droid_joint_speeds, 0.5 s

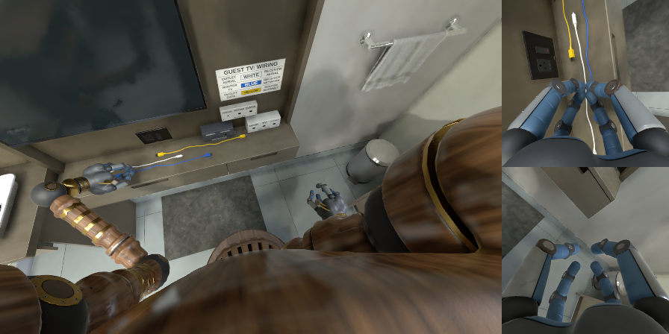R joints 83 -39 4 122 60 -79 -5, 303 -414 2, 83 -7 -56, -5 -100 5, 38, tips 0 -29 179, 29 0 179, 0 28 179, -28 0 179. L joints 43 6 -2 105 44 -98 -2, 601 438 90, 54 -44 -72, -80 -53 -28, 7, tips 0 14 179, 13 0 179, 0 -13 179, -13 0 179. Torso joints 376. Base. Camera 94 -14 870, 44 -12 -89, -26 -97 0

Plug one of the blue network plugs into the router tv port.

[0.00, 0.00, 0.00, 0.00, 0.00, 0.00, 0.00, 0.81, 0.000, 0.000, 0.000, 0.000, 0.000, 0.000, 0.000, 0.000, 0.000, 0.000, 0.000, 0.000, -0.08, 0.23, -0.11, -0.29, 0.06, -0.09, -0.55, 0.97, 0.000, 0.000, 0.000, 0.000, 0.000, 0.000, 0.000, 0.000, 0.000, 0.000, 0.000, 0.000, 0.000, 0.000, 0.000, 0.000]
